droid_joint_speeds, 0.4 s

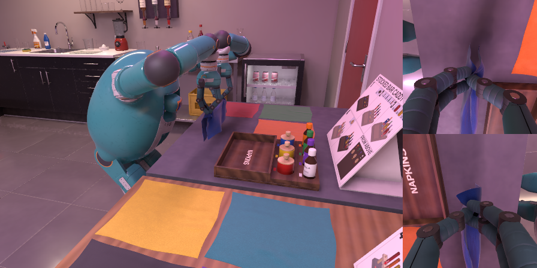R joints 124 72 -67 129 115 -94 -92, 361 -137 158, -1 0 -100, -100 0 1, 0, tips 0 -4 145, 12 4 147, -12 1 145. L joints 120 51 -59 122 -70 101 101, 358 48 158, -1 0 -100, 100 1 -1, 0, tips 0 4 142, 12 -6 145, -12 -7 146. Torso joints 377. Base. Camera 665 -1117 485, -30 87 -38, 95 32 -2

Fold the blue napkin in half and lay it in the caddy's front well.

[-0.19, 0.49, 0.10, 0.09, -0.01, -0.06, -0.42, 1.00, 0.000, 0.000, 0.000, 0.000, 0.000, 0.000, 0.000, 0.000, 0.000, 0.14, -0.43, -0.12, -0.33, -0.12, -0.02, 0.10, 1.00, 0.000, 0.000, 0.000, 0.000, 0.000, 0.000, 0.000, 0.000, 0.000, 0.000, 0.000, 0.000, 0.000]
